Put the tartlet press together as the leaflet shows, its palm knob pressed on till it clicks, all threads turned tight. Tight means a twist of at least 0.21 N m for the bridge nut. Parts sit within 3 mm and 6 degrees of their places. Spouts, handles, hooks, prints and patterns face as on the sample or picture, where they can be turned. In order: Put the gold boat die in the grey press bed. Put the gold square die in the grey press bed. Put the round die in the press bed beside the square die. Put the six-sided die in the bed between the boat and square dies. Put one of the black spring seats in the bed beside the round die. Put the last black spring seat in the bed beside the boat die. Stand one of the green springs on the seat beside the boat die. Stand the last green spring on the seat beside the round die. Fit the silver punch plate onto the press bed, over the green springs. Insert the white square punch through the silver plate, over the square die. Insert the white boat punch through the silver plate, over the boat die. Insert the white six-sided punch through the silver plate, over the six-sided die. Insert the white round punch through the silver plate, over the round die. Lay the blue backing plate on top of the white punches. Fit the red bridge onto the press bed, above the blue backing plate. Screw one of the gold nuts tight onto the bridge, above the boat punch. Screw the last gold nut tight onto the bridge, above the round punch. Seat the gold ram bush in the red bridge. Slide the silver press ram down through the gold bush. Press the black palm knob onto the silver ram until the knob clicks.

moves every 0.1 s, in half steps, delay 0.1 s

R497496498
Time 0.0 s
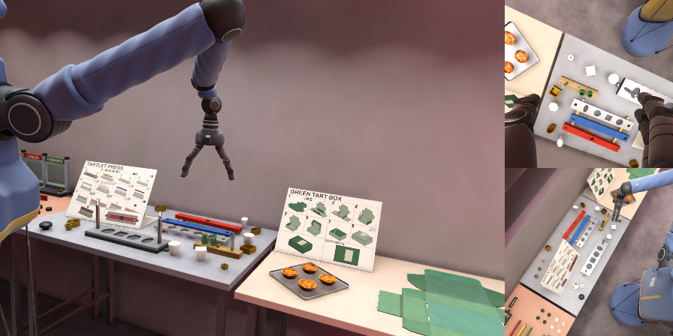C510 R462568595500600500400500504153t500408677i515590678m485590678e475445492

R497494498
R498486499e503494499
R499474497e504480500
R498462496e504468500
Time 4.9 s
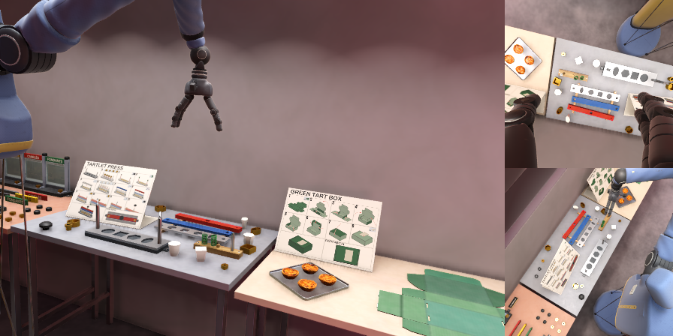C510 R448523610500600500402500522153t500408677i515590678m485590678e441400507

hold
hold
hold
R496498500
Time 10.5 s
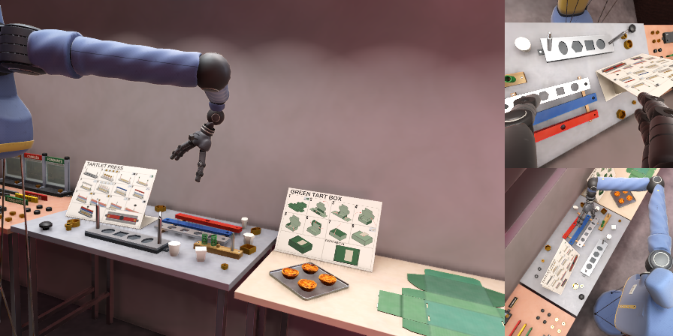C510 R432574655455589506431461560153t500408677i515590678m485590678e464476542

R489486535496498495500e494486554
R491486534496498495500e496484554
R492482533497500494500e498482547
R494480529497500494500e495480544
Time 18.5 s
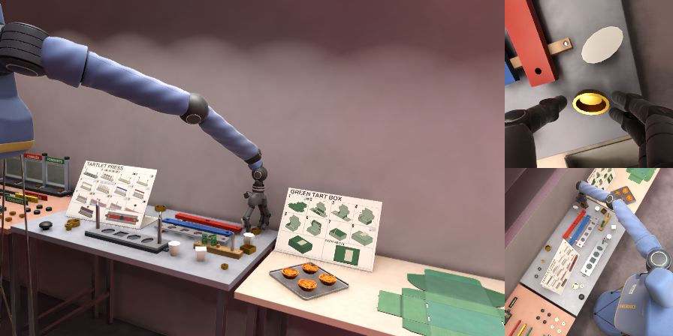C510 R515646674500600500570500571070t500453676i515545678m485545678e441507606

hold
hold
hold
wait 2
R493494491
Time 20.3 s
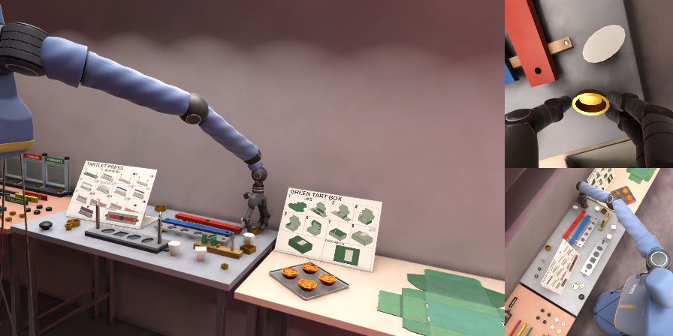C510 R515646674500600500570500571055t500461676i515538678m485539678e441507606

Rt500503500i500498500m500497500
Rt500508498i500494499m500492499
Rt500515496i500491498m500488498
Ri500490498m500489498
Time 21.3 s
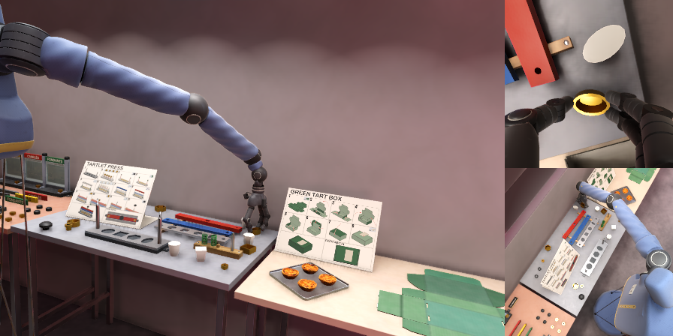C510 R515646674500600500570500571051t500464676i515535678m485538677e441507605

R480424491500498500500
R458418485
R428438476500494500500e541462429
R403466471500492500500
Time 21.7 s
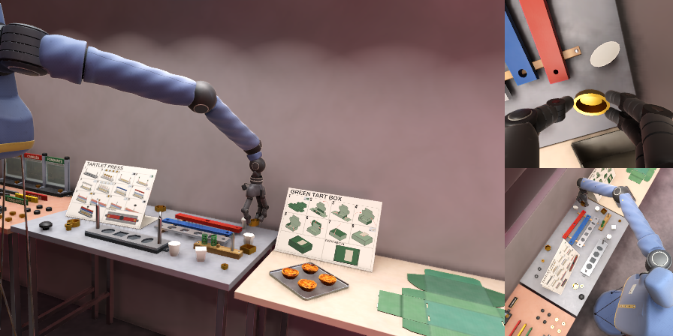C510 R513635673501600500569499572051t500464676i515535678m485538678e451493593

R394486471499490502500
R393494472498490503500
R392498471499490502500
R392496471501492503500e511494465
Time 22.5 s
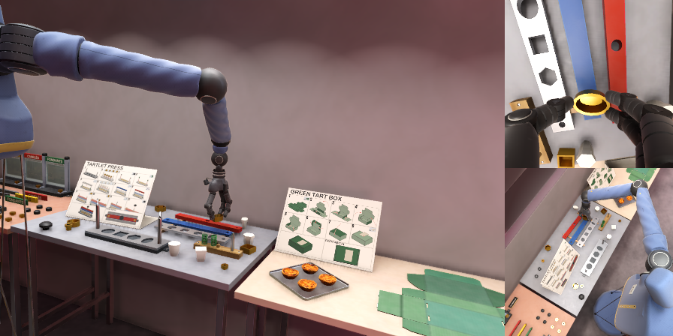C510 R469629661502600501559498581051t500464676i515535678m485538678e461486566

R395496466499490502500e503502488
R395496462499490502500e503504483
R396496455499492502500e503502483
R399496450499492502500e502506485
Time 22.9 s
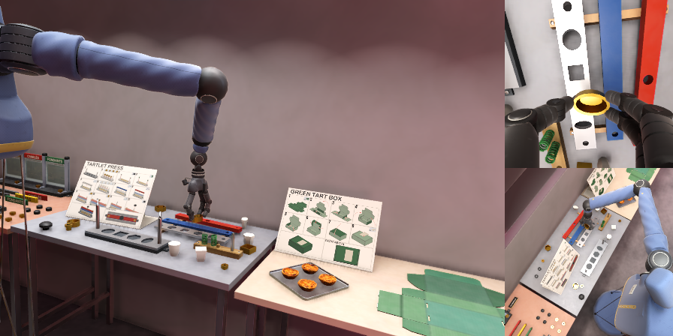C510 R443629653501600500552499585051t500464676i515535678m485538678e461485562

R405496444499490502500e503502483
R411496439499490502500e503504479
R416496430499490502500e505502473
R423496422499490502500e505500468
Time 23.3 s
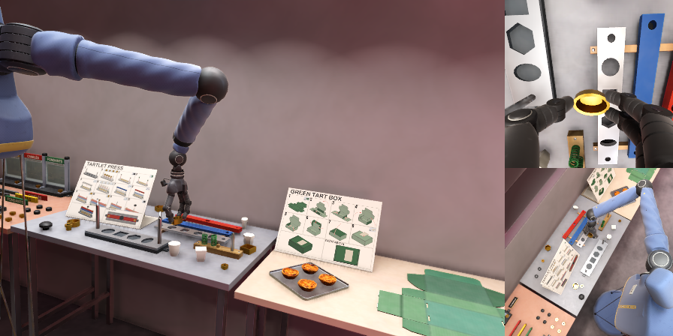C510 R423629641501600500546499589051t500464676i515535678m485538678e462486558

R429496415499492502500e505502459
R435498413499492502500e505504456
R443506420499492502500e504502465
R450518431499494502500
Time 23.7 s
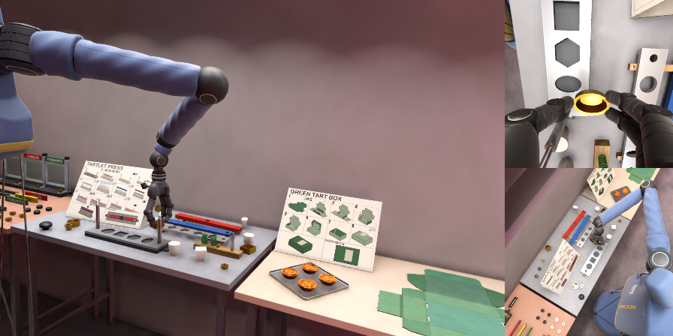C510 R409629625501600500540499591051t500464676i515535678m485538678e463486550

R470528459500496500500
R489532487
R498520499
hold
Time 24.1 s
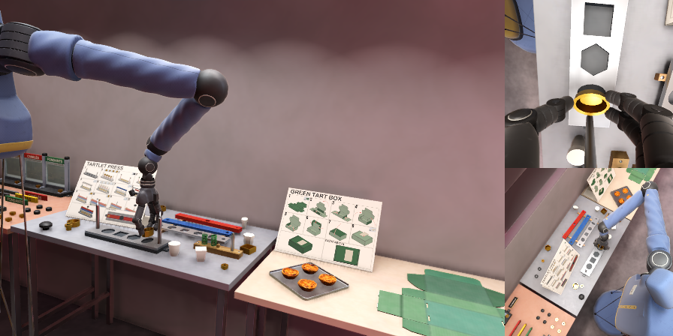C510 R400635613501600500536499593051t500464676i515535678m485538678e463489549

hold
hold
hold
R497496501
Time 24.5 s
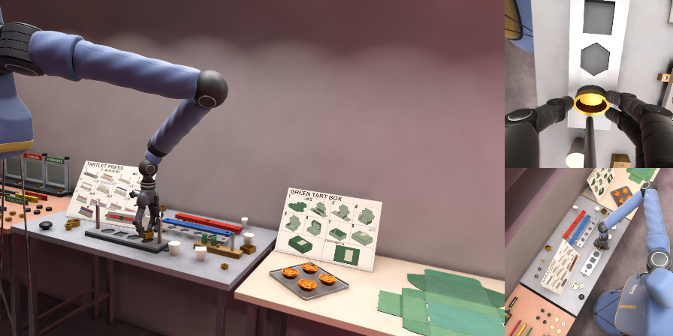C510 R401636613501600500537500593051t500464676i515535678m485538678e463489549

R498496503
hold
hold
R498496499
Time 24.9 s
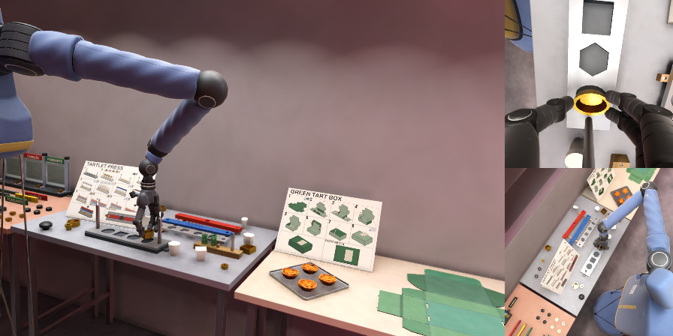C510 R401636614501600500537500593051t500464676i515535678m485538678e463489549

hold
R498498499
R496506500
R494516499500502500500
R494516499
R496510500
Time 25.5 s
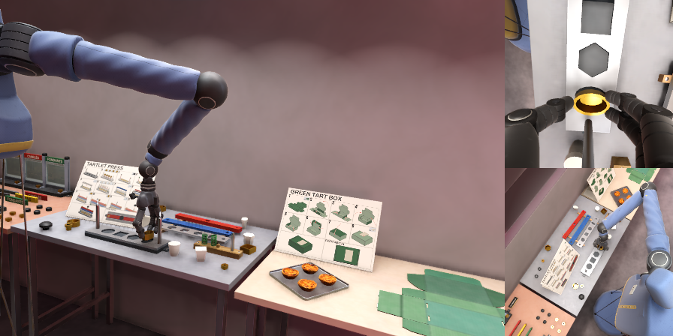C510 R400638614501600500537500593051t500464676i515535678m485538678e463491551

R497506501
R497504498
R498504496
R498504499
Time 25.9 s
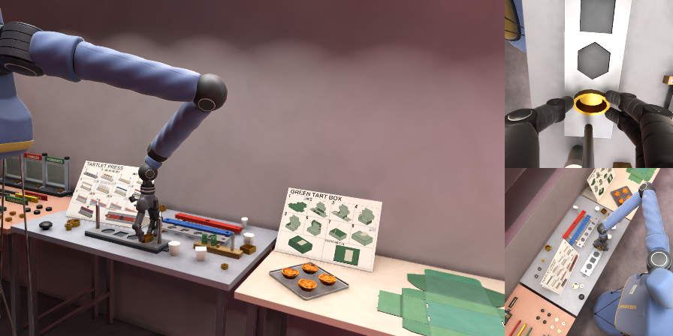C510 R400642614501600500537500593051t500464676i515535678m485538678e462492552

R498502499
hold
hold
R498498499t500507499i500494499m500494499
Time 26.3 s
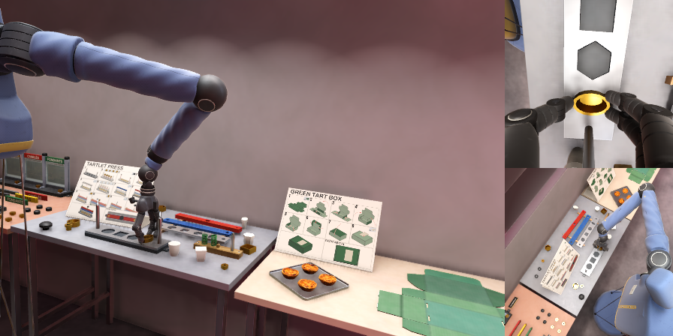C510 R400643614501600500537500593051t500464676i515535678m485538678e462493552

R498500499t500500499i500499500m500499500
R497498498t500499500i500502500m500502500
R497494498t500498500i500503500m500503500
R498476499t500497500i500504500m500504500
R504454498500498500500t500491500i500509500m500508500
R526446492500490500500m500506500
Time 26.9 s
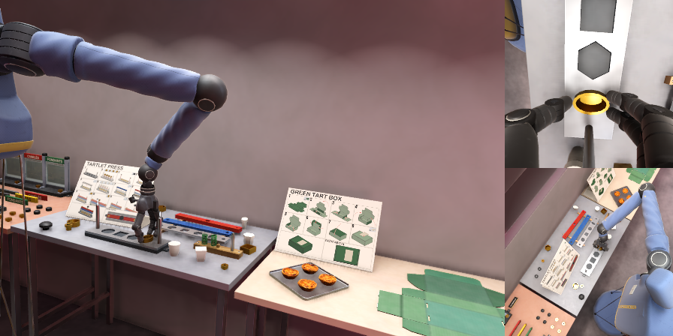C510 R400641614501600500537500593056t500461676i515538678m485541678e462492551

R551450484500480500500m500503500e509462438
R578466478500472500500e507464425
R591480475500468500500e502470425
R599486474500466500500e500476426
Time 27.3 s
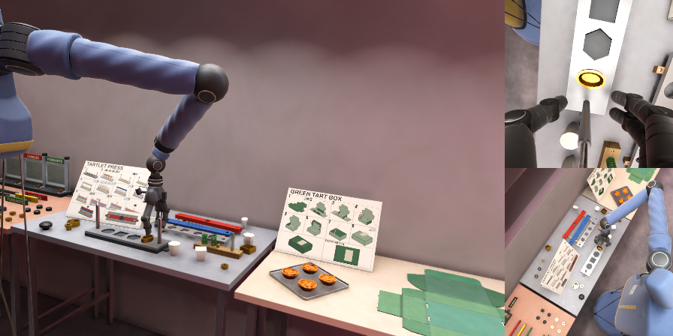C510 R411631611500600500524499597071t500453676i515546678m485546678e464485538

R599486474500464500500
R597486473500464500500
R596486475498466499500
R596486475499466497500
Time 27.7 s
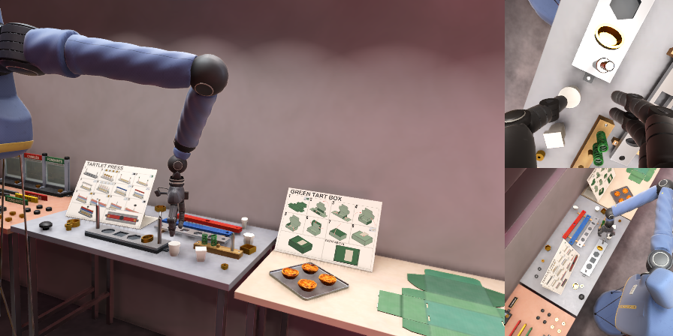C510 R431629606500600500500500600071t500453676i515546678m485546678e464480522

R596486478501464498500
R597486480501464498500
R598486483498464499500
R597486492498464499500
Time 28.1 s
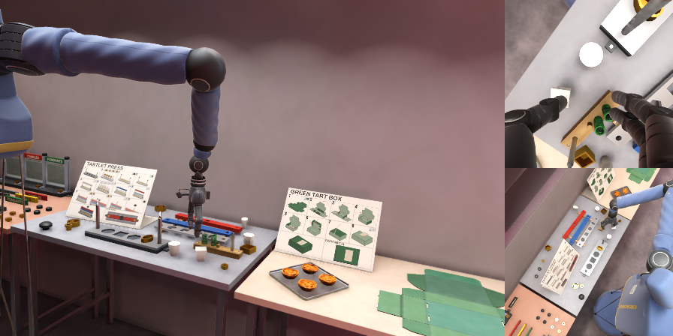C510 R455626601500600500470500595071t500453676i515546678m485546678e463477513

R596486498501466498500
R595486507501466498500
R595484516501464498500
R593486531499466497500
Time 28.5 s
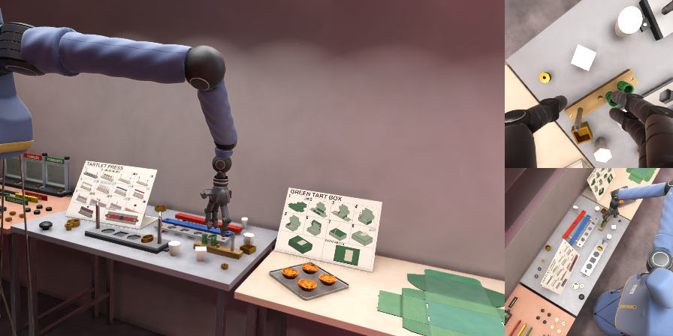C510 R478624601499600500446499584071t500453676i515546678m485546678e462476512

R589486545499468497500
R584494551499468497500e510512578
R577506550501470498500e508512586
R560532540501478498500
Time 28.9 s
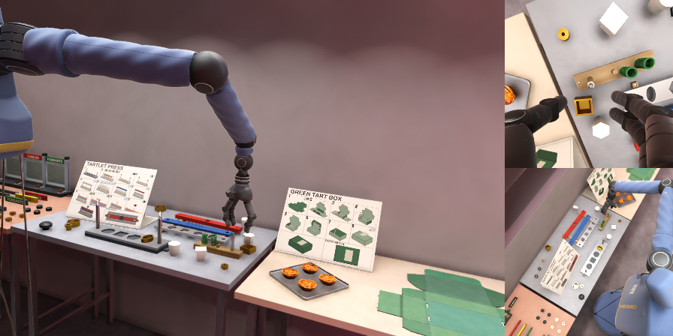C510 R498623609499600500426500567071t500453676i515546678m485546678e464478523

R534556522499488497500
R510556506
R500540500
R495518497502500497500
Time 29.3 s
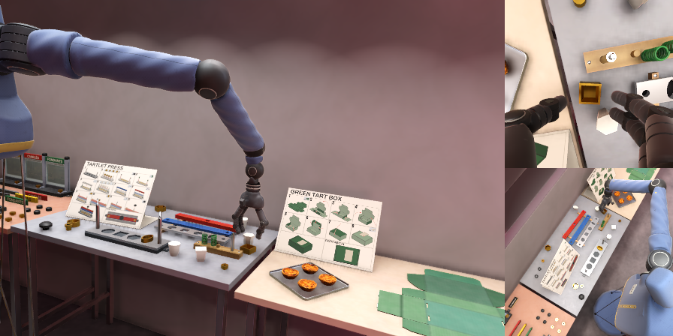C510 R507633616499600499419500559071t500453676i515546678m485546678e464482537

R494502499
hold
R498496499500500500500
hold
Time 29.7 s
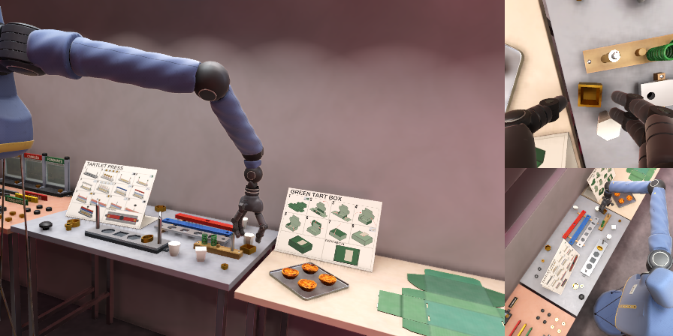C510 R507635616501600500419500558071t500453676i515546678m485546678e464483538

R497500498t500504500i500496500m500496500
R497512498t500505500i500495500m500495500
R498526499500498500500
R500534500t500502500i500499500m500499500
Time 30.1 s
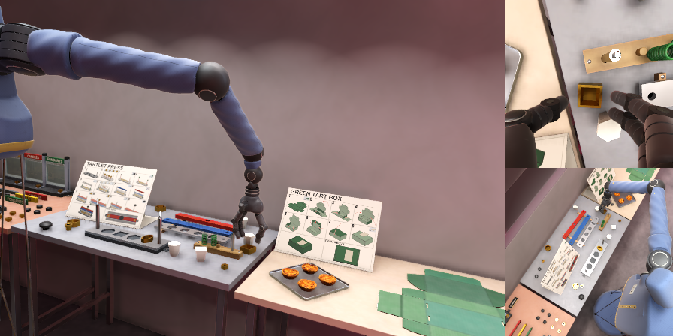C510 R507636616500600500419500558068t500455676i515544678m485544678e464484539

R500534500t500506500i500495500m500495500
R497528498t500502500i500498500m500498500
R497516498t500508499i500493499m500494499
R498504496t500498500i500501500m500501500
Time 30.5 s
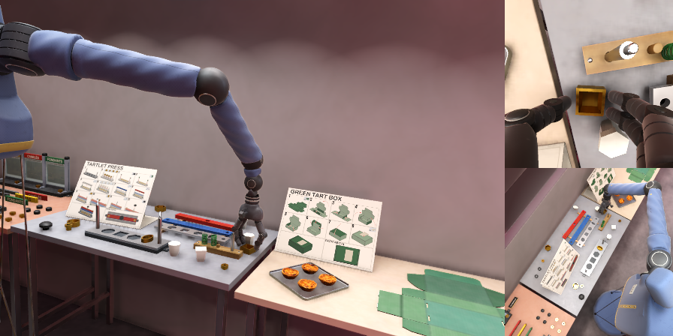C510 R508644616500600500418500558058t500460676i515540678m485540678e463488543

hold
R498496499m500502501
hold
Rt500504500i500496500m500496500
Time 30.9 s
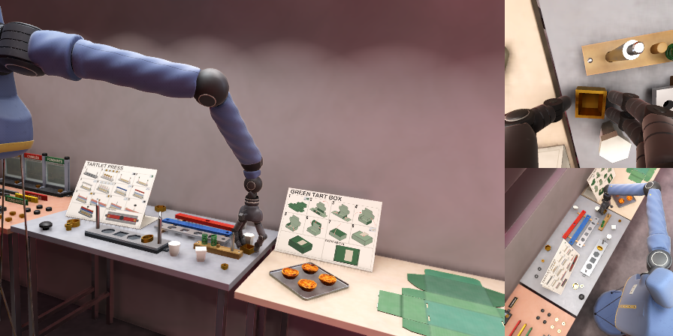C510 R508646616500600500418500558058t500459676i515540678m485540678e463488544

Rm500495500
Rt500504500i500495500m500495500
Rt500504500i500495500m500499500
Rt500504500i500501500m500501500
